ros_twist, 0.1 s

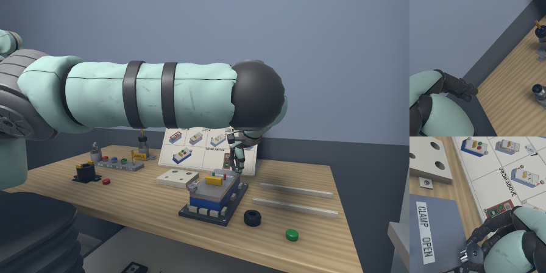R 512 -408 72, 0 0 -100, 77 64 0, 15, tips 12 27 103, 20 56 105, 2 53 104. L 429 360 329, 0 0 -100, -100 0 0, 81, tips 13 10 103, 18 -89 104, 3 -90 105. Base. Camera -129 -592 321, 89 41 -21, 41 -91 -3

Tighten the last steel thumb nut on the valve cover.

right_twist: {linear: {x: 0.000, y: 0.000, z: 0.000}, angular: {x: 0.00, y: 0.00, z: -0.62}}
right_gripper: {position: 0.000}
right_thumb: {thumb_x: 0.000, thumb_y: 0.000, thumb_z: 0.000}
right_index: {index_x: 0.000, index_y: 0.000, index_z: 0.000}
right_middle: {middle_x: 0.000, middle_y: 0.010, middle_z: 0.005}
left_twist: {linear: {x: 0.000, y: 0.000, z: 0.000}, angular: {x: 0.00, y: 0.00, z: 0.00}}
left_gripper: {position: 0.081}
left_thumb: {thumb_x: 0.000, thumb_y: 0.000, thumb_z: 0.000}
left_index: {index_x: 0.000, index_y: 0.000, index_z: 0.000}
left_middle: {middle_x: 0.000, middle_y: 0.000, middle_z: 0.000}
cmd_vel: {linear: {x: 0.000, y: 0.000}, angular: {z: 0.00}}
